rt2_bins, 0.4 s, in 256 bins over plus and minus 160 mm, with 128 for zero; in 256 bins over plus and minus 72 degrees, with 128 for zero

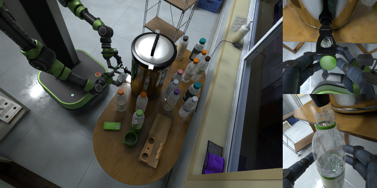R 387 178 405, 37 83 -43, 84 -49 -23, 50, tips 0 -34 145, 12 33 146, -12 33 146. L 358 169 519, 57 8 -82, 14 -99 0, 21, tips 0 18 144, 12 -20 146, -12 -19 145. Base. Camera 867 -315 1435, -24 41 -88, 77 63 9

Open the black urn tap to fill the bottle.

0 128 128 128 128 128 128 184 128 128 128 128 128 128 128 128 128 128 128 128 128 128 128 242 128 128 128 128 128 128 128 128 128 128 128 128
